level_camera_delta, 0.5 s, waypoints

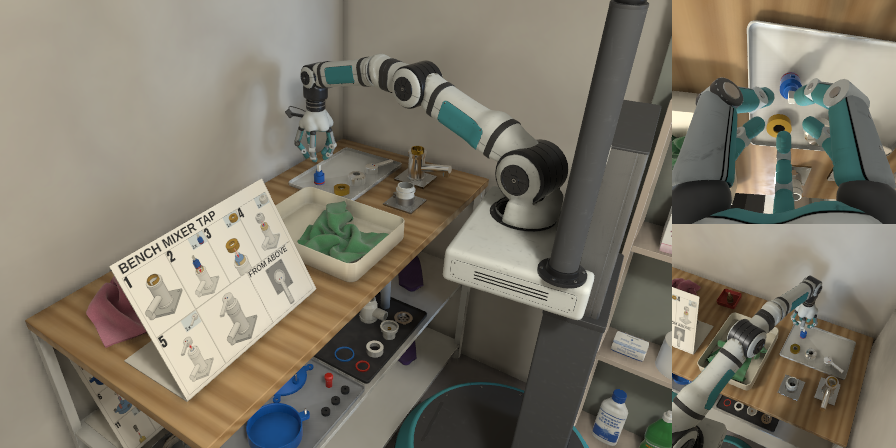R -67 758 1645, -1 100 0, 99 1 14, 43, tips 0 -30 146, 29 -9 146, 17 24 146, -17 24 146, -29 -9 146. Base. Camera 871, 0 53 85, 100 1 0

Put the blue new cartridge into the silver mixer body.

R508511510501502500501t500500500i500500500m500500500r500500500l500500500 B500500500
